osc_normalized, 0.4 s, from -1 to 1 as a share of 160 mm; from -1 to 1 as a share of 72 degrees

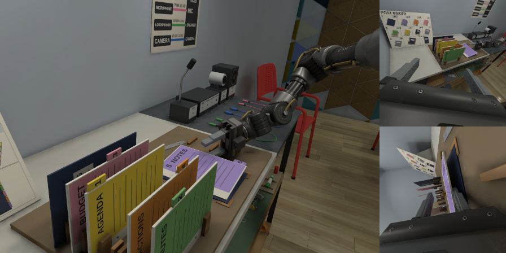R 502 -279 57, 67 70 -24, -8 -25 -97, 47. L 357 377 308, 62 -70 -37, -77 -64 -7, 110. Base. Camera 448 435 419, 14 -91 -38, -98 -19 9

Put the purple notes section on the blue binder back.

[-0.068, -0.217, 0.028, 0.000, 0.000, 0.000, 0.15, 0.000, 0.000, 0.000, 0.000, 0.000, 0.000, -1.00, 0.000, 0.000, 0.000]
